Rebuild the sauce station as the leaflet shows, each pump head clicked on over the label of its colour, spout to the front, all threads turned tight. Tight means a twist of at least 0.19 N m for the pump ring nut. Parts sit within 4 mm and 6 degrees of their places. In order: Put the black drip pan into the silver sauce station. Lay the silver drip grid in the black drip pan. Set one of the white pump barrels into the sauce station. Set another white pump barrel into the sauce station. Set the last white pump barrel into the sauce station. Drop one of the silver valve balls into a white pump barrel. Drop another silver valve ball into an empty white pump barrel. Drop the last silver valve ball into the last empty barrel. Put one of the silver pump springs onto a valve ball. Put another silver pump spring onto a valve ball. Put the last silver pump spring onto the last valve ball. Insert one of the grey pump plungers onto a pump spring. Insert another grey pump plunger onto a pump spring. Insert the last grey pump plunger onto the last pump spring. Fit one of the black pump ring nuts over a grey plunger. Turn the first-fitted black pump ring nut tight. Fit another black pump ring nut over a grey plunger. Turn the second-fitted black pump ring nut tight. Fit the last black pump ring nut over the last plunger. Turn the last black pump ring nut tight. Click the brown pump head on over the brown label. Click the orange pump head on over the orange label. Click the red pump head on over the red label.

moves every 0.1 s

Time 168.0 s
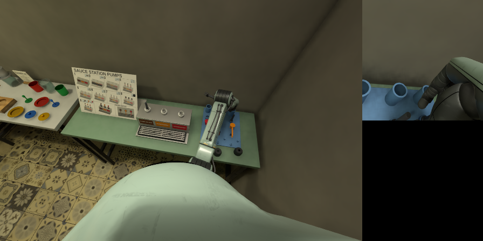C556 R567683390500600500571500570011t519535649i521578651m508552590r487549579e517652290 E492556

hold
hold
hold
R500500500
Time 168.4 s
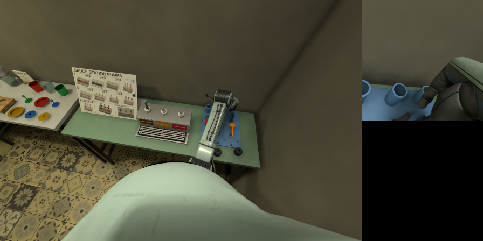C556 R567683390500600500571500570011t519535649i521578651m508552590r487549579e517652289 E492556

R498505502
R495513505
R494517505
R497518502
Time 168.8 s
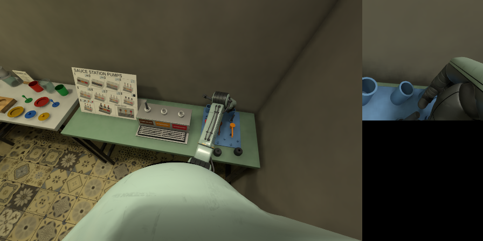C556 R565689392500600500571500570011t519535649i521578651m508552590r487549579e516652289 E492556

R499514501500500500500
hold
hold
Rt500503500i500496500
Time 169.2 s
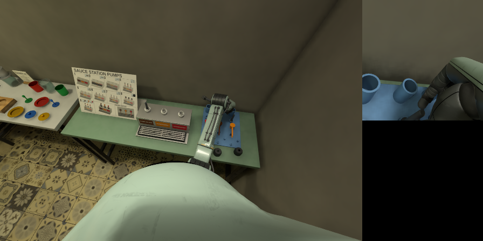C556 R565691392500600500571500570011t519535649i521578651m508552590r487549579e516653289 E492556

Rt500506500i501493500
Ri501492500
Rt500505500i501492500
Rt500505500i501493500
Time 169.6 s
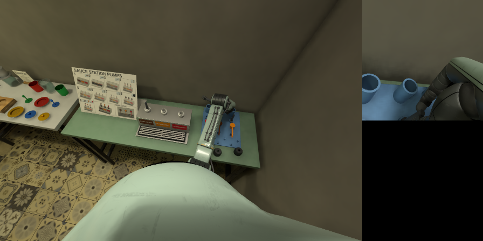C556 R565691392500600500571500570001t519541649i522569651m508552590r487549579e516653289 E492556

Rt500503500
Rt500504499i501494498m500500499
Rt501508497i501491496m500500497r500500497
Rt501512496i501489495m500500496r500500496
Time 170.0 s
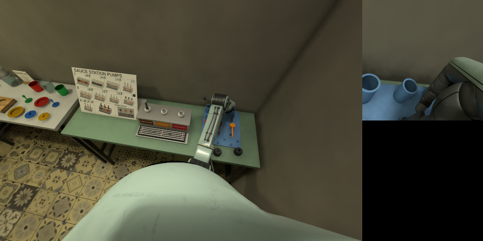C556 R565691392500600500571500570000t519541649i522567651m508553588r487549578e516653289 E492556

Rm500500496
Ri502488496m500500496r500500497
Rm500500496r500500497
R500500500m500500496r500500497
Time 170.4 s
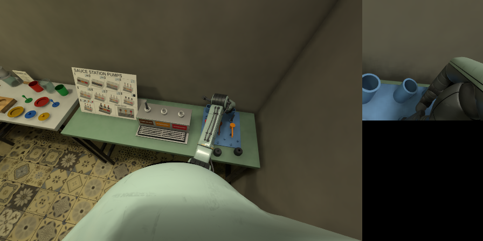C556 R565691392500600500571500570000t519542649i522568650m508553583r487549574e516653289 E492556

R500498500m500500496r500501497
R500489500m500500496r500501497
R500478500
R500470500m500500497r500501497
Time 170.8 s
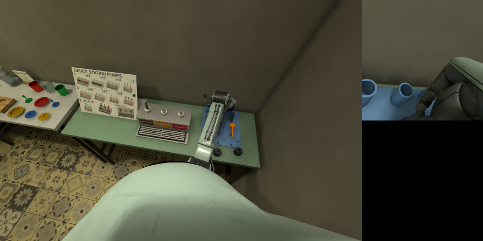C556 R565685392500600500571500570000t519542649i522567650m508553578r487550570e516652290 E492556

R497466500
R486467499t502511497m500501498r500501498
R473471499
R462475498
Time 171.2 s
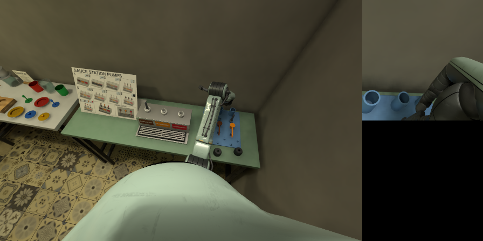C556 R557671391500600501571499570000t519542649i522567650m508554576r487551568e515651292 E492556

R455475498
R452477497
R451478497
R450480497
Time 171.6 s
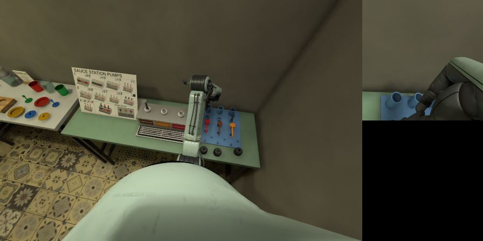C556 R536661390500600501571499570000t519542649i522567650m508554576r487551568e507651294 E492556

R449482498
R448486498
R447490497
R446495497
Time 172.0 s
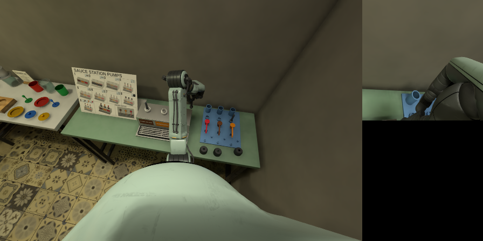C556 R513655389500600501571499570000t519542649i522567650m508554576r487551568e498651296 E492556

R446498497
R446501497
R447502498
R449502498499500501500
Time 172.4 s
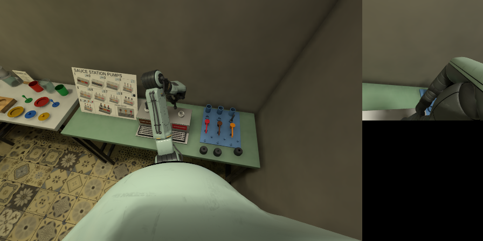C556 R489655388500600500571500570000t519542649i522567650m508554576r487551568e487650296 E492556

R453501498
R464501497
R476501498
R489500500
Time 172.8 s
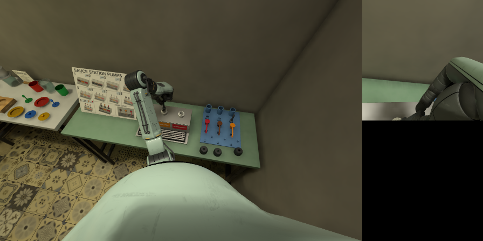C556 R475656387500600500571500570000t519542649i522567650m508554576r487551568e480648296 E492556

hold
hold
hold
R500504499
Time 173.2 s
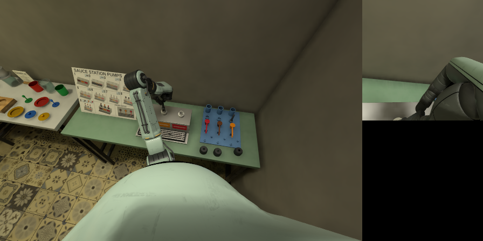C556 R475656387500600500571500570000t519542649i522567650m508554576r487551568e480648297 E492556

R500509499501500499500
R501510500
R501509500
R500511500
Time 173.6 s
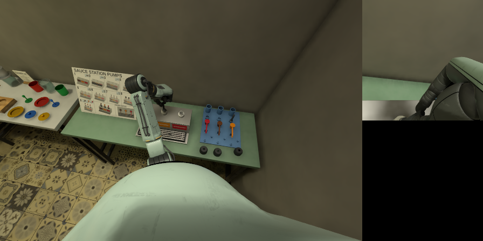C556 R475660387501600500571499570000t519542649i522567650m508554576r487551568e480650294 E492556

R500512500
R500512500
R500510500
R500506499
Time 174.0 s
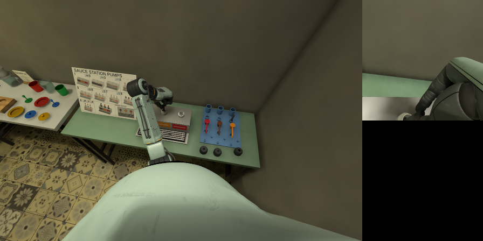C556 R475665387501600500571499570000t519542649i522567650m508554576r487551568e481651292 E492556

R500502499
hold
R500500500
Rt501509498i501492498r500501499
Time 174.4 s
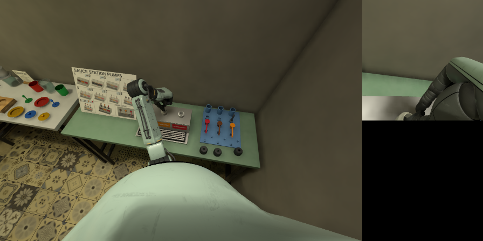C556 R475665387501600501571499570000t519542649i522567650m508554576r487551568e481651292 E492556

Rt500503499i500497499r500501500
Rt500499500i500500499r500499500
Ri500500499r500499501
Rt500499500i500501500
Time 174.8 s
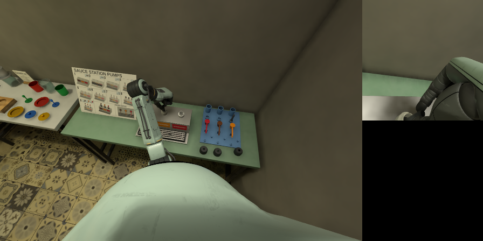C556 R475665387501600501571499570002t519540649i522569650m508554576r487550568e481651292 E492556

Rt500499500i500501500
Rt500497500i499503500
Rt500494500i499507500m500499503r500499503
Rt500496500m500497505r500499506
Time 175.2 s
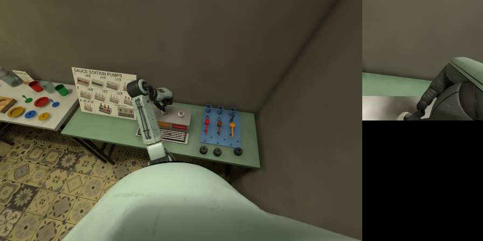C556 R475665387501600501571499570008t519536649i521573650m508553578r487550570e481651292 E492556

Rt500499500m500499509r500499507
Ri500501500m500501506r500499507
Rm500500504r500499505
R500498500m500500503r500499504
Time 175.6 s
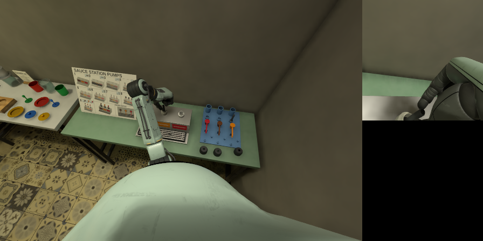C556 R475665387501600500571499570010t519536649i521576650m508553585r487549578e481651292 E492556

R500489500m500500503
R503480500i500501500m500500503r500500501
R516479500t501499500m500500503
R532484500
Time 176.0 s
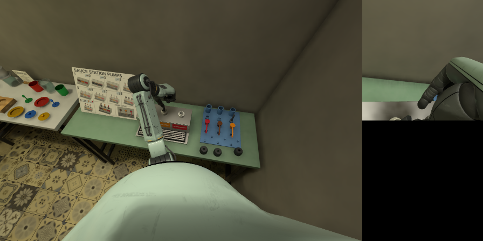C556 R480658387501600501571499570010t519536649i521577650m508552589r487548580e482650294 E492556

R544492501t500499500
R550499500
R552502500
R552503500
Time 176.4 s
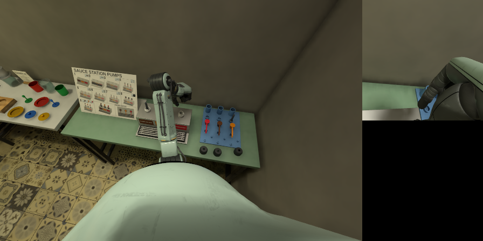C556 R499657387500600500571500570011t519535649i521577650m508552590r487548580e491651294 E492556

R552505500
R552506500
R551509499
R550512499
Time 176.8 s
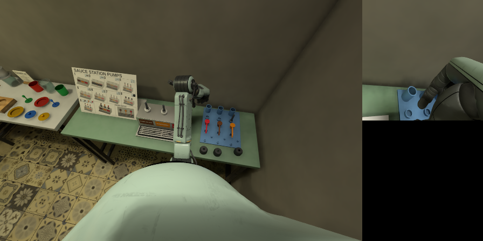C556 R525661387500600500571500570011t519535649i521577650m508552590r487548580e500653292 E492556

R549514500
R549515500
R549517500
R549518500
